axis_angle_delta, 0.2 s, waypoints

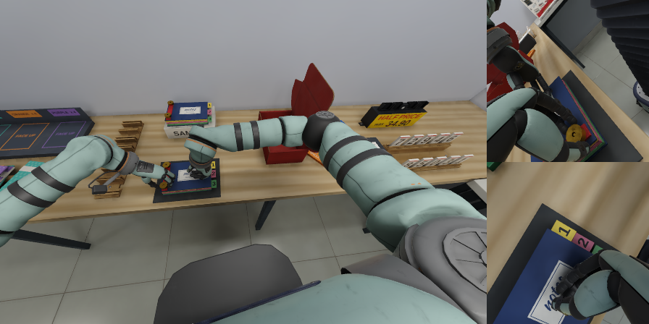R 462 63 52, 33 71 -62, -27 -56 -78, 4, tips 13 31 105, 18 48 105, 3 47 106. L 434 159 51, -1 1 -100, 8 100 1, 24, tips 15 -20 105, 18 -58 106, 2 -56 105. Base. Camera 137 -19 544, 54 -17 -82, -25 -97 4

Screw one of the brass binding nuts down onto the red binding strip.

right position: 0.1 0.0 -0.9; rotation: 0.38 -0.83 -0.41 0.4; gripper: 1.9; thumb: 0.0 0.0 -0.1; index: 0.0 0.1 0.0; middle: -0.1 3.0 0.5
left position: 0.1 -0.1 -0.1; rotation: -0.01 -0.02 1.00 26.3; gripper: 3.0; thumb: -0.2 0.2 -0.1; index: 0.0 -0.3 0.0; middle: 0.1 -0.4 0.0
base: 0.0 0.0 0.0
